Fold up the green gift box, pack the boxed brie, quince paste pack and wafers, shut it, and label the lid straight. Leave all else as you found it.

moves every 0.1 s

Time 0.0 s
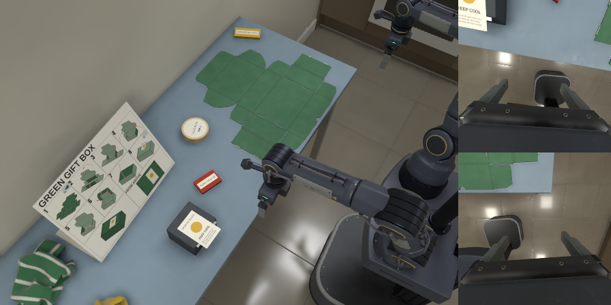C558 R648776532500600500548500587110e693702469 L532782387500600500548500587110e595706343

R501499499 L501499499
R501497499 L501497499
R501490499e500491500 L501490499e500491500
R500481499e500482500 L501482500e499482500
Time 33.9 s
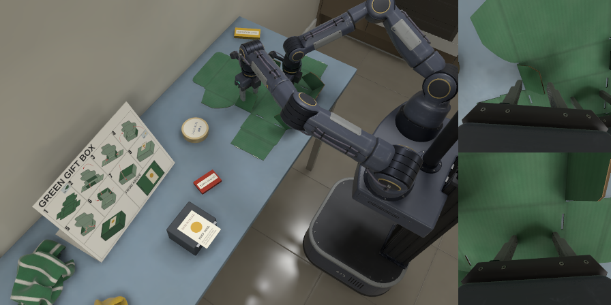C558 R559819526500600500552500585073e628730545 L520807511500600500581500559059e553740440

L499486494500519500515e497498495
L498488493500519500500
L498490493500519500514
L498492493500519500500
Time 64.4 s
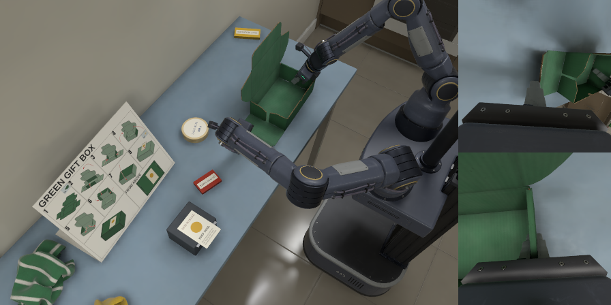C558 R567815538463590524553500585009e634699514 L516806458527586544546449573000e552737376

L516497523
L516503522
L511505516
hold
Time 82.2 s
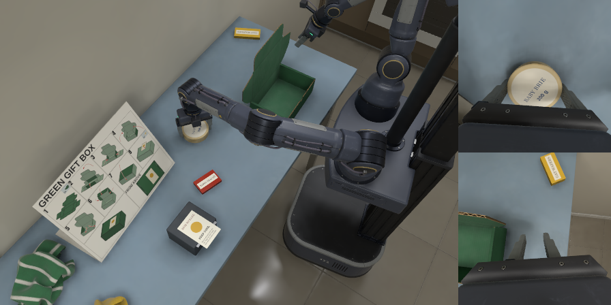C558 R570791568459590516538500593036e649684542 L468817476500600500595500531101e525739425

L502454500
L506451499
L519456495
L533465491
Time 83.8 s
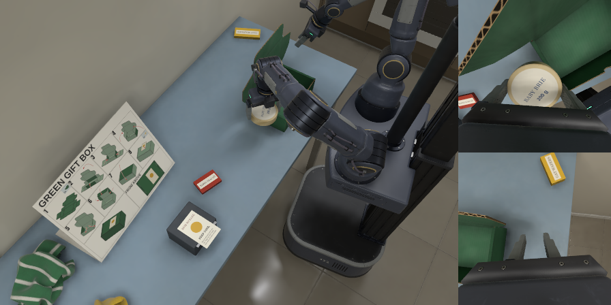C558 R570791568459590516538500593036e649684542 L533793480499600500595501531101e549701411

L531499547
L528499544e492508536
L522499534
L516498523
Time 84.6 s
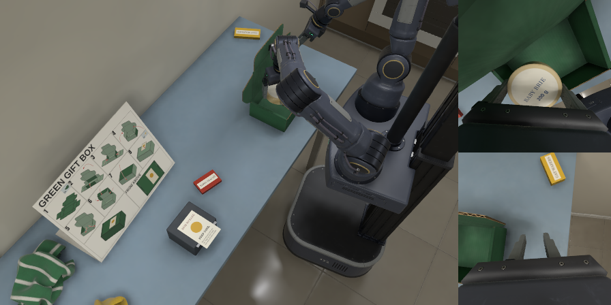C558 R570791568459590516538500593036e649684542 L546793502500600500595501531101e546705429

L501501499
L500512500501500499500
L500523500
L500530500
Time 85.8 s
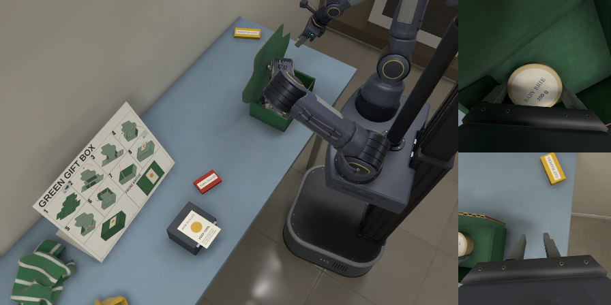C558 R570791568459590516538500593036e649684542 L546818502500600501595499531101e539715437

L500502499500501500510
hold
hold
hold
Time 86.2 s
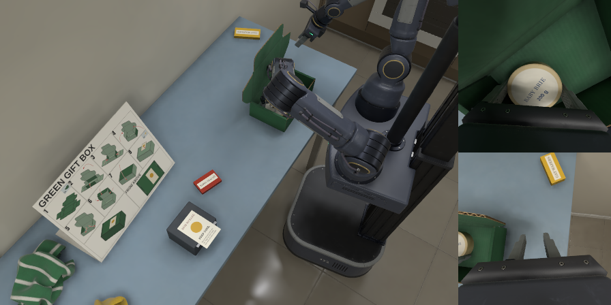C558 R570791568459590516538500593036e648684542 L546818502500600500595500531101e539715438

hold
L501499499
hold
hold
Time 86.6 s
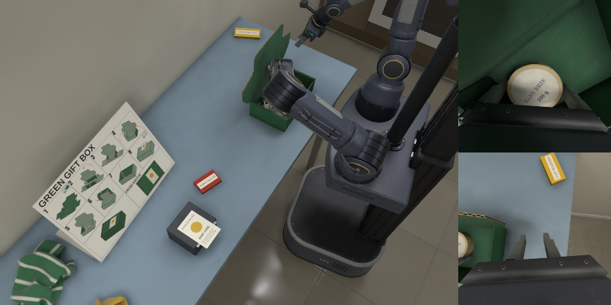C558 R570791568459590516538500593036e649684542 L546819502500600500595500531110e539715437

hold
L501484499
L501468499
L501455499
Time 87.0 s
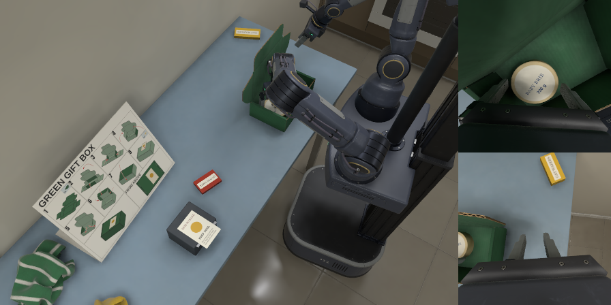C558 R570791568459590516538500593036e649684542 L546810502500600501595499531110e540712435

L499453498500499500500
L493456491500493500500e511483478
L485467480500487500495
L475483468500479500500
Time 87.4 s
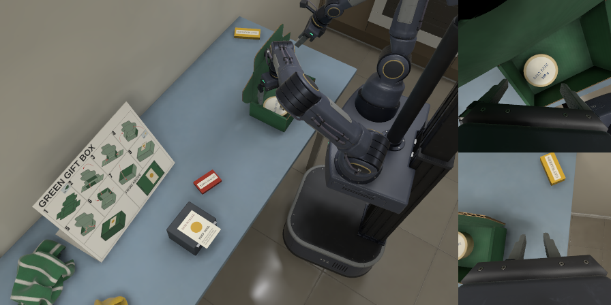C558 R570791568459590516538500593036e649684542 L542794497500600501590500543110e545704426

L469497460500473500491
L465504456500470500500
L465504456500470500496
L465504456499470500500
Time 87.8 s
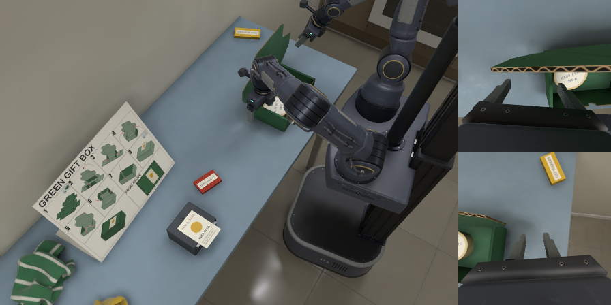C558 R570791568459590516538500593036e649684542 L529795481500600501568499573098e549700413

L466504455499470500496e505499477
L466504456500470500500
L464504455500470500497
L465504456500470500500
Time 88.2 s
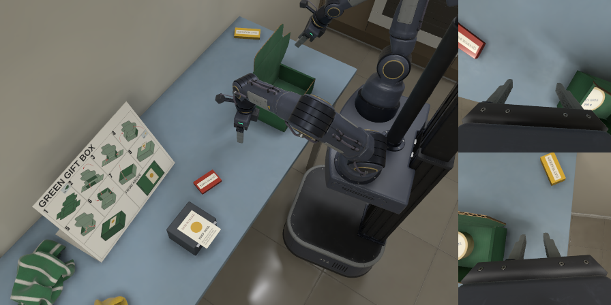C558 R570791568459590516538500593036e649684542 L512797460500600501525499597091e552700405

L465504456500470500496
L466504456500470501500
L465505456500470501497
L465505456499470500500
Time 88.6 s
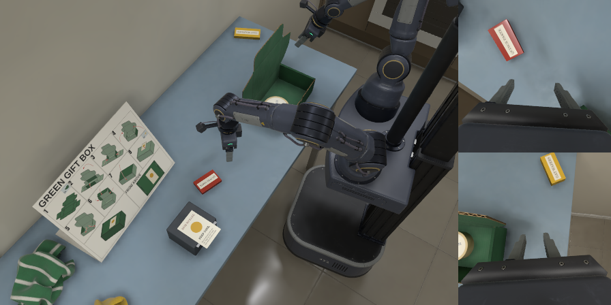C558 R570791568459590516538500593036e649684542 L497799442499600501481499598084e552701400

L465504456499470500497e491511490
L468503459500472500500
L471504462500475500500
L478503472500481501500
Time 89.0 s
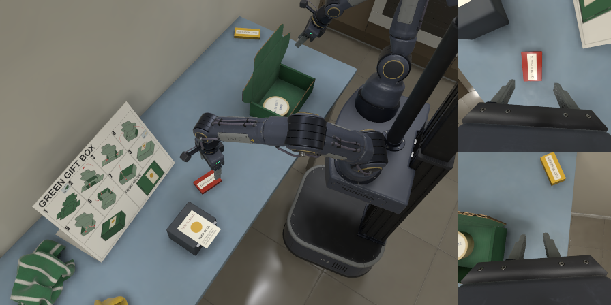C558 R570791568459590516538500593036e649684542 L484801425500600500445500584081e548706396

L487501483500488501500
L495499492
hold
L501499500
hold
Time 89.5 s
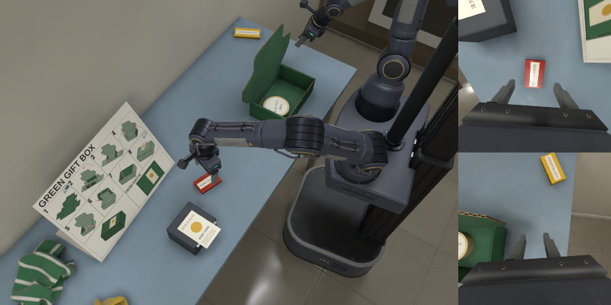C558 R570791568459590516538500593036e649684542 L481802422499600500439499579081e547707396

L501502500
L501515500
L501529499499500500500
L501535499
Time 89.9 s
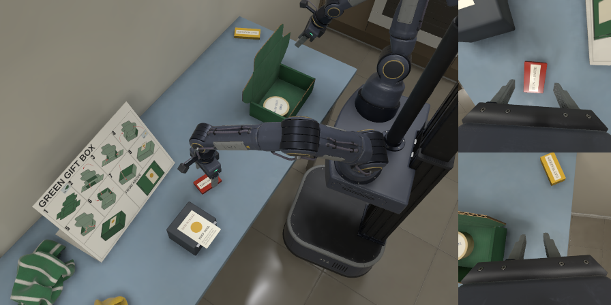C558 R570791568459590516538500593036e649684542 L481808422500600500439500579081e545710396

L501532500
L501525499500500500500
L501516499
L500507500
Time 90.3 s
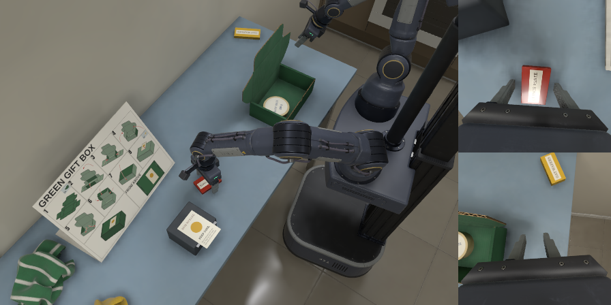C558 R570791568459590516538500593036e649684542 L481819422500600499439500579081e540714397

L501502500
hold
L501499500500500500492
hold
hold
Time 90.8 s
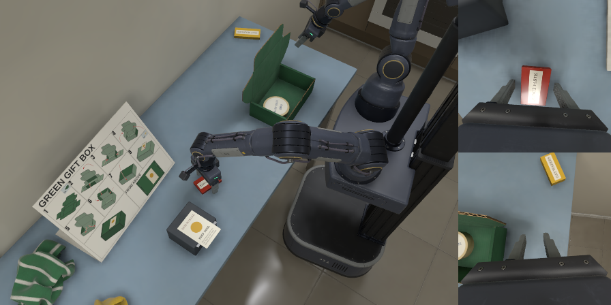C558 R570791568459590516538500593036e649684542 L481820422500600499439500579081e540715397

hold
L501499500500500500492
hold
L501499500500500500492
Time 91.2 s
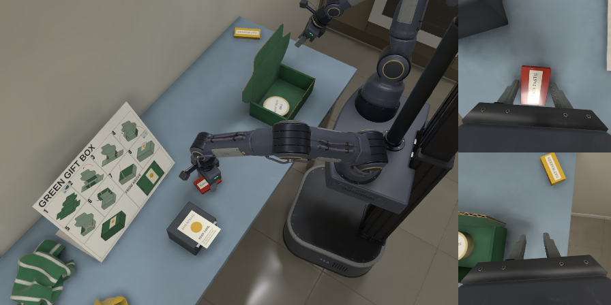C558 R570791568459590516538500593036e649684542 L481819422500600499439501579065e540715397

hold
L501499500500500500492
hold
hold
hold
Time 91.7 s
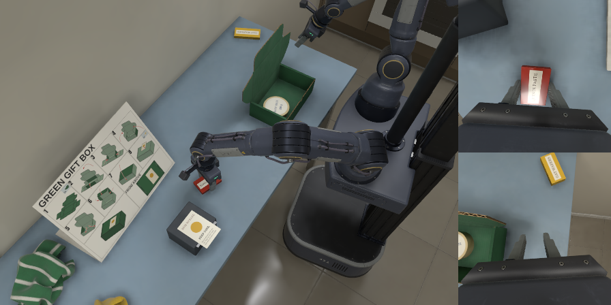C558 R570791568459590516538500593036e649684542 L481819422500600499439501579055e540715397

L501484500500500500492
L501469500
L501456501e516483496
L504453504
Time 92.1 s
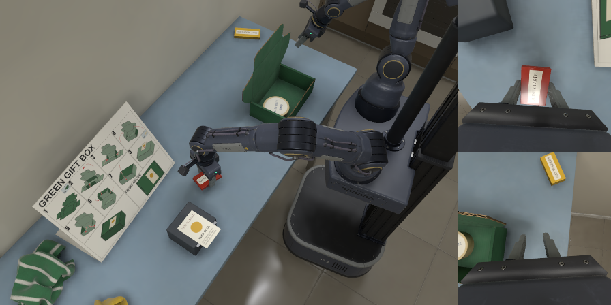C558 R570791568459590516538500593036e649684542 L481809422500600499439500579054e544710397

L513457512500504500500
L522465523500509500500
L530480532500512500500
L535490538500514500500
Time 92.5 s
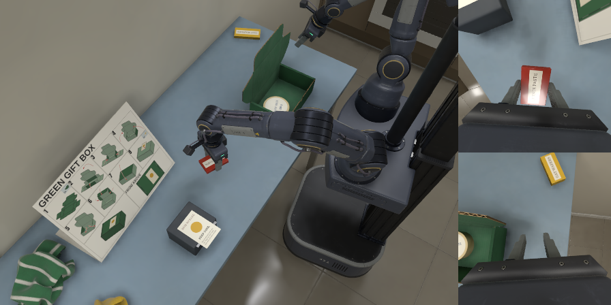C558 R570791568459590516538500593036e649684542 L489795430500600499448500585054e552702398

L538497541500515500500
L538498541500515500500
L537499540500515500500
L537499540500515500500e502496509
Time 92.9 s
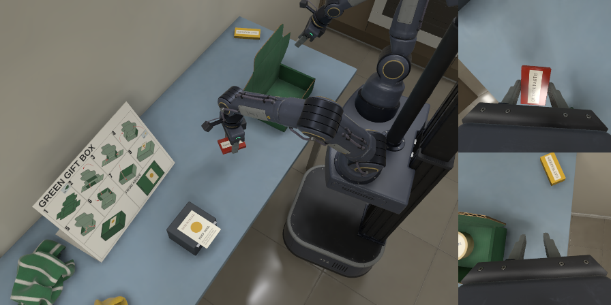C558 R570791568459590516538500593036e649684542 L504794447499600499467501595054e556697402

L538499541500515499500
L537499541501515499500
L537498540501515500500
L538498540500515500500
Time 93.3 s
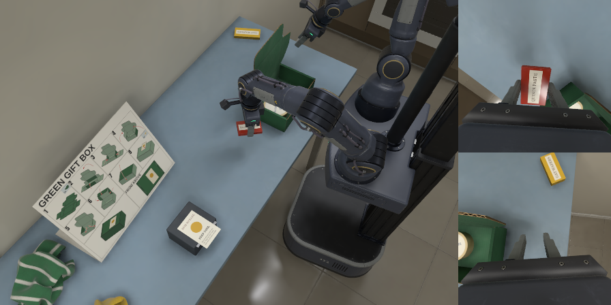C558 R570791568459590516538500593036e649684542 L520794465499600500489500599054e556696407

L537499540500514500500
L536499540500514500500
L536499540500515499500e492504523
L536499541501515499500e491506526
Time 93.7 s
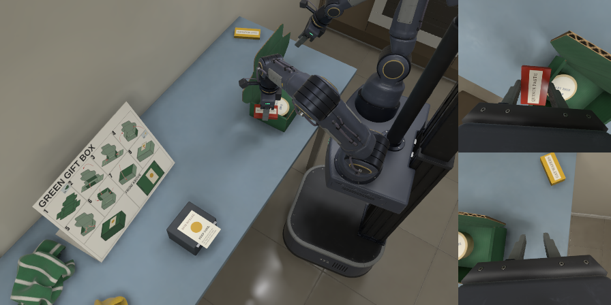C558 R570791568459590516538500593036e649684542 L535794482499600499511501599054e554696417

L532499542501514500500e492507530
L531499544500515500500e493508534
L530499546500515500500e494510538
L527499546501515500500e496511539
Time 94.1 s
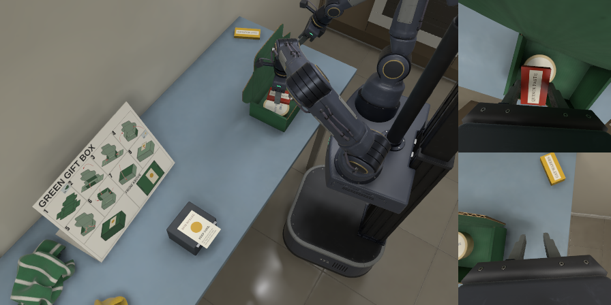C558 R570791568459590516538500593036e649684542 L548794501500600499532501595054e551700431

L525499547501515500500e498513540
L523499545500514500500e500515540
L519499537500511500500
L513499526501508500500
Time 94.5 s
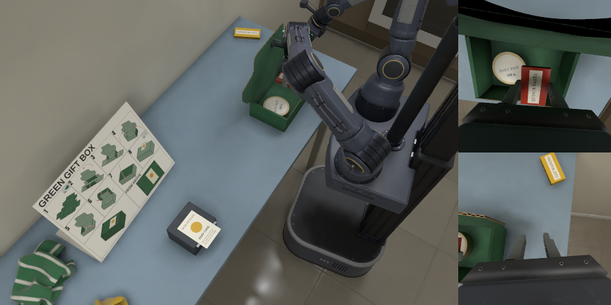C558 R570791568459590516538500593036e649684542 L557794520500600499550501587054e551705448

L507499513
hold
hold
hold
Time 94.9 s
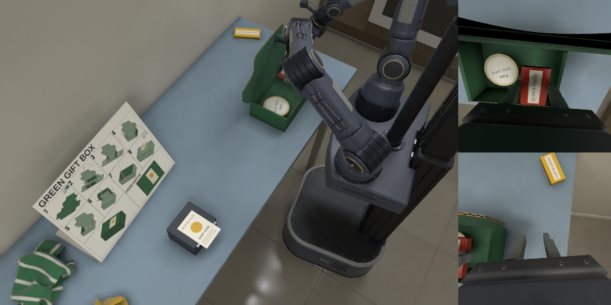C558 R570791568459590516538500593036e649684542 L559794523500600500553500585054e552706451

hold
hold
L500499498
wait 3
L501511499500501500500
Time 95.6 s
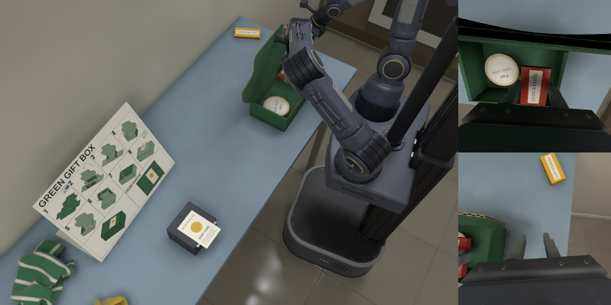C558 R570791568459590516538500593036e649684542 L559794523500600500553500585054e552706450

L502524499
L502532499
L501532499
L500532499e492515511
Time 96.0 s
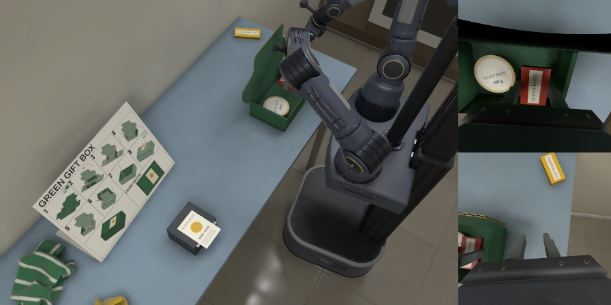C558 R570791568459590516538500593036e649684542 L559806523500600500554500584054e550710454

L500531498e492516510
L501524498
L501517499
L500511500
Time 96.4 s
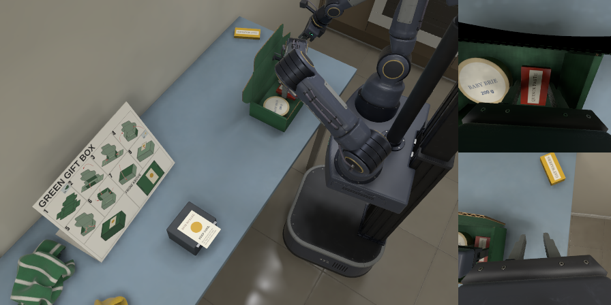C558 R570791568459590516538500593036e649684542 L559817523500600500554500584054e548716458

L500508499
hold
L501501499500500500513
hold
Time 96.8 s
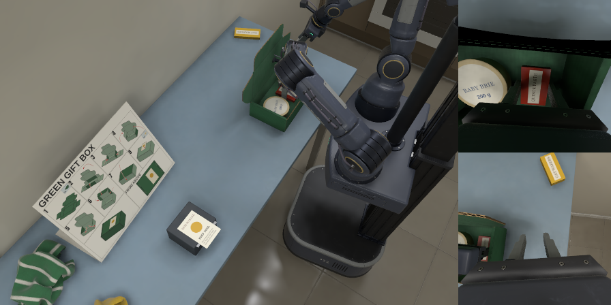C558 R570791568459590516538500593036e649684542 L559819523500600500554501584054e548717459

hold
hold
hold
hold
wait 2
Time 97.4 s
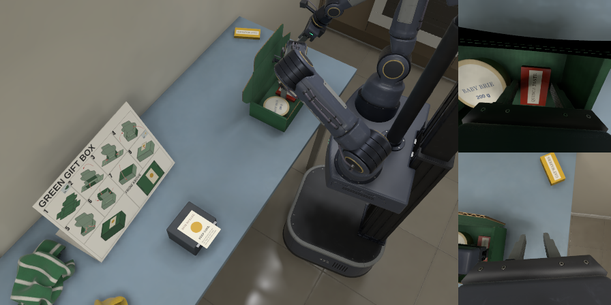C558 R570791568459590516538500593036e649684542 L559819523500600500554500584067e547717459

R491499510500498498505 L500484499
R481500523499496496512 L500468499
R473502531498495494500 L500457499
R467504534498494493519 L500453497
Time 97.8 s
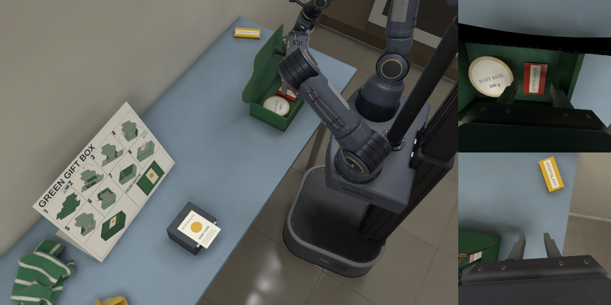C558 R561792578464593512532500595045e640686547 L559806523500600500554500584067e549712455

R463505532499494494500 L496454488e504481476
R462507530499494494509 L491462477e501483469
R460508529499494493500 L485474462e498483460
R460509529499494493507 L482488453e498485456
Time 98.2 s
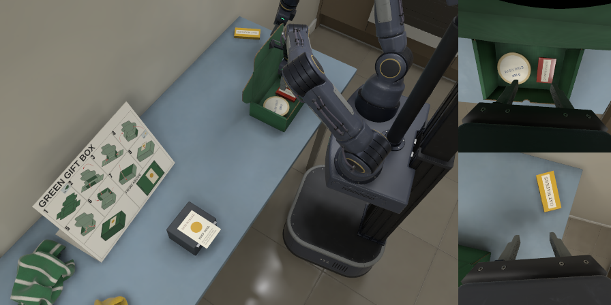C558 R547795590472596508524499597061e623696557 L556792515500600500554500584067e551703442

R460508529499493494500 L480494448e500487454
R460509531499493494506 L479495447e503488453
R461508529499494494500 L480495450e507490456
R462508528499495494503 L480496451e509491459
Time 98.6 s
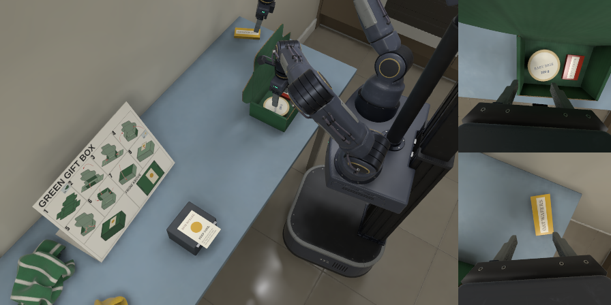C558 R528800604483598502514500599078e604712565 L546790491500600500554500584067e552698422

R471505522500496496500 L484497461
R480503516500497498500 L489497472
R490500509 L495498485
L499499494
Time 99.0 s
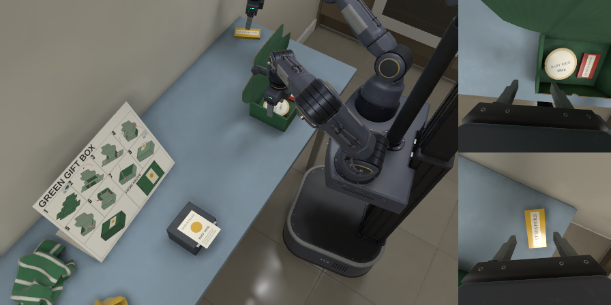C558 R521801610486599501510501599077e594727567 L541789481500600500554500584067e556695412

R500498500501500500500
hold
hold
hold
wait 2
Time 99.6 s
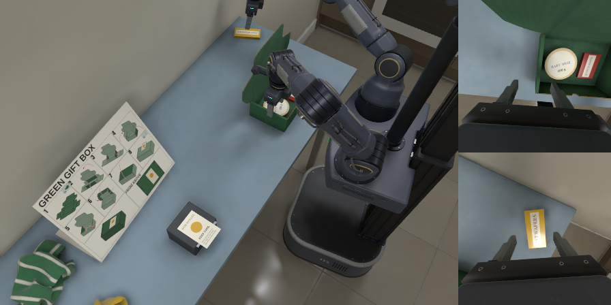C558 R520801610486599501510500599077e593727567 L542789481500600500554500584067e556695412

R501498499
hold
hold
hold
R501510499
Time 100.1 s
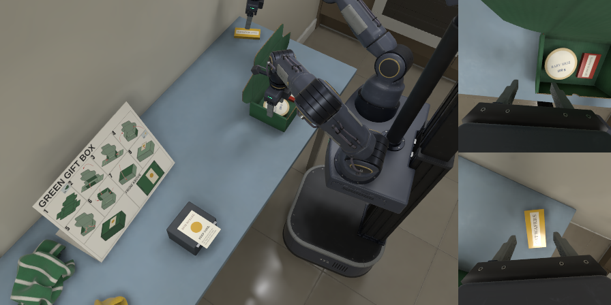C558 R520801610486599501510500599077e593727567 L541789481500600500554500584067e556695412

R501521500
R500528501500499500500
R500528500
R500525499
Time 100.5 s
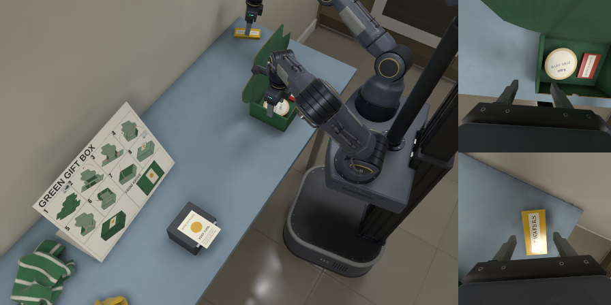C558 R520812610486599501509500600077e592732568 L541789481500600500554500584067e556695412

R501519499
R502515499
R501510500
R501505499
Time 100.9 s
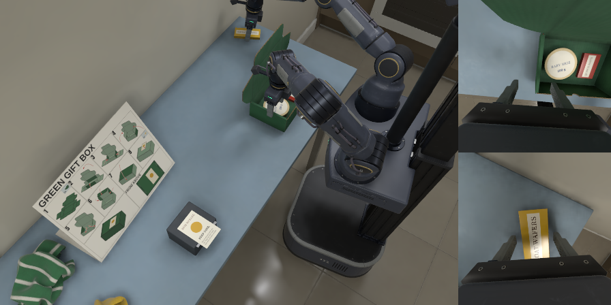C558 R520819610486599501509500600077e591735569 L542789481500600500554500584067e556695412

hold
hold
R500498499500500500492
hold
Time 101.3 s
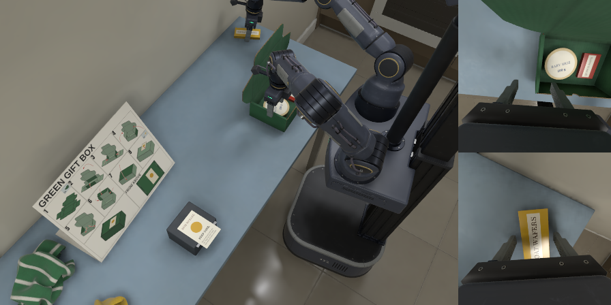C558 R520819610486599501509500600077e591735569 L542789481500600500554500584067e556695412

hold
hold
hold
hold
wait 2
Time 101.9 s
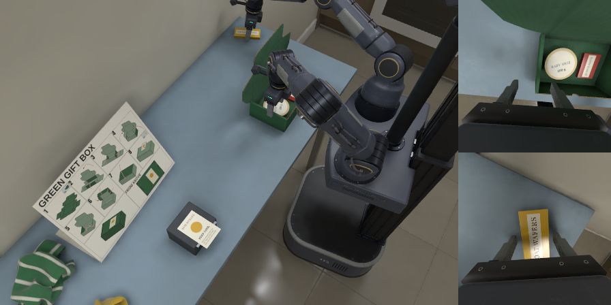C558 R520819610486599501509500600070e591735569 L542789481500600500554500584067e556695412

hold
R501499500500500500492
hold
hold
hold
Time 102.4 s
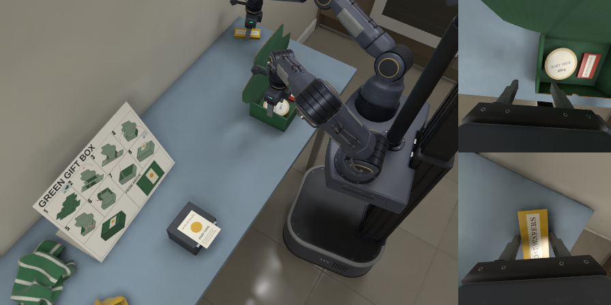C558 R520819610486599501509500600061e591735569 L542789481500600500554500584067e556695412

R501499498500500500492
hold
R501499499500500501492
hold
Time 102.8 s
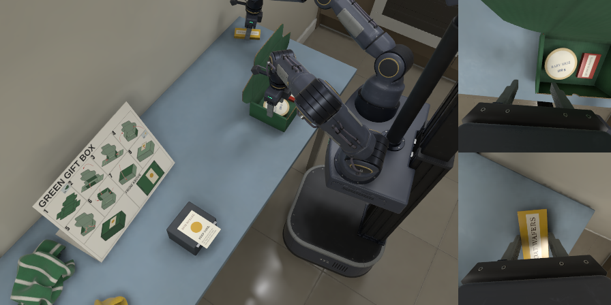C558 R520819610486599501509500600054e591735569 L541789481500600500554500584067e556695412

R501499500500500500492
hold
hold
hold
